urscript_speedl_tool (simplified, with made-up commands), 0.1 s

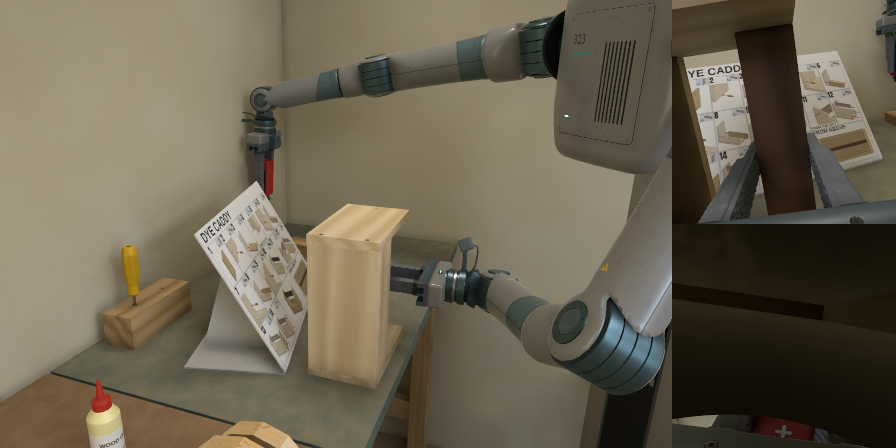R -216 349 1492, -5 100 2, 36 0 93, 42. L 62 403 958, -94 0 34, 34 0 94, 50. Base. Camera 538, 0 30 95, 100 0 0

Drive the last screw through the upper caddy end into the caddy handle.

right: speedl(in_tool([0.001, 0.000, -0.126, 0.00, 0.00, 0.00]), a=5)
right: rq_move(192)
left: speedl(in_tool([0.000, 0.000, 0.000, 0.00, 0.00, 0.00]), a=5)
left: rq_move(176)
set_base([0.000, 0.000, 0.00])
